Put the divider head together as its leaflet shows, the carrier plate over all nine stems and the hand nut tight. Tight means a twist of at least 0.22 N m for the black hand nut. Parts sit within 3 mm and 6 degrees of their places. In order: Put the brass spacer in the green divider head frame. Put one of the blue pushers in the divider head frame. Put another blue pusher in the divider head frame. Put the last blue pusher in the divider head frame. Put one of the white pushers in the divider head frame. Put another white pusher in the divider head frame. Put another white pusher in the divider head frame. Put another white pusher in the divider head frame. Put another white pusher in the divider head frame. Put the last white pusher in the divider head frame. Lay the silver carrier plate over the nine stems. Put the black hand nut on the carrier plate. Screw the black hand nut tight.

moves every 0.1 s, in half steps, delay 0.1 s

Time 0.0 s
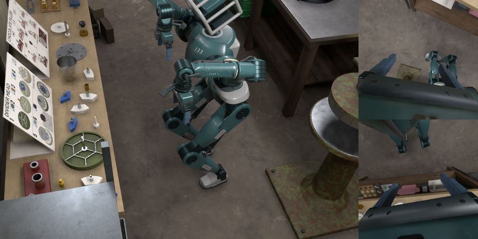C547 R492787625500600499535499406110e469746695 L512784524499600500465500594110e582746547

hold
R500496500 L500496500
R500484500e500484500 L500484500e500484500
R500470500e500468500 L500470500e500468500
R500456500e500456500 L500456500e500456500
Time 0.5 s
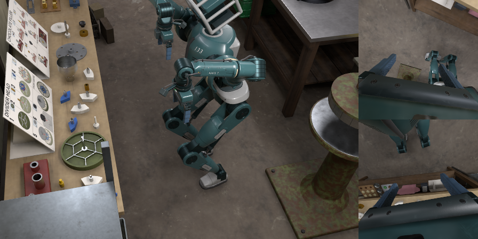C547 R492783625500600499535499406110e470743695 L512780524499600500465500594110e581743547

R500448500e502454499 L500448500e498454501
R500446500e502452499 L500446500e498452501
R500450500e502454499 L500450500e498454501
R500456500e500456500 L500456500e500456500
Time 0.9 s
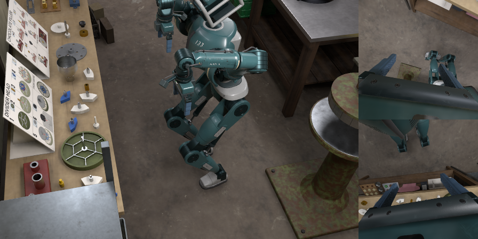C547 R492773625500600499535499406110e470734695 L512769524499600500465500594110e581733548

R500456500e500456500 L500456500e500456500
R500456500e500456500 L500456500e500456500
R500460500e500458500 L500460500e500458500
R500460500e500458500 L500460500e500458500
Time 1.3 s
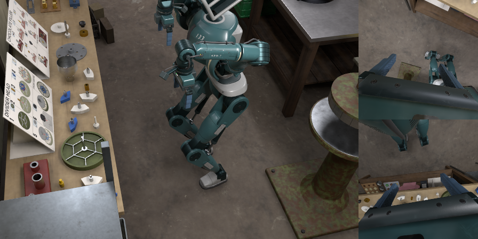C547 R492764625500600499535499406110e470725695 L512760524499600500465500594110e581724548

R500462500e498458501 L500462500e502458499
R500472500e496462501 L500472500e503462498
R500486500 L500488500e502480496
hold
